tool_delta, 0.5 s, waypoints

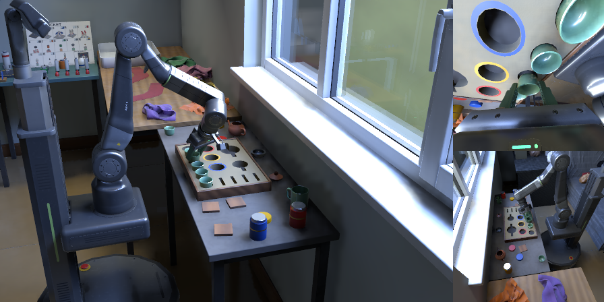R -121 779 1658, -37 86 35, -69 0 -73, 44. Base. Camera 1584, 0 42 91, 100 0 0

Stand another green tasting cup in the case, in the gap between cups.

R506500510500500500510 B500500500
